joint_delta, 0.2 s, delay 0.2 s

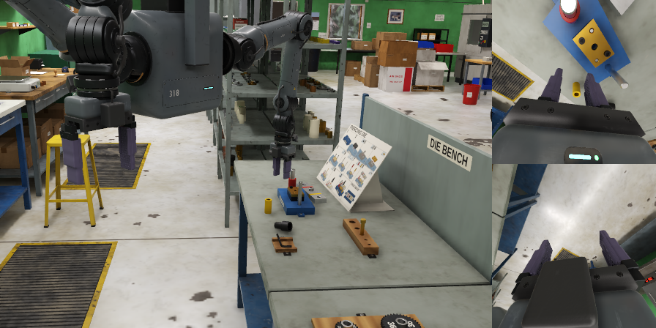R joints 2 127 -6 115 -70 32 118, 353 -497 480, 0 0 -100, 0 -100 0, 94. L joints -8 109 -89 113 8 -4 -9, 16 581 131, 0 0 -100, 99 -16 0, 43. Torso joints 626. Base. Camera 1008 -969 730, -58 76 -29, 79 61 3

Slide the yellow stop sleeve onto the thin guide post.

L487441533577483362328500 B500500500
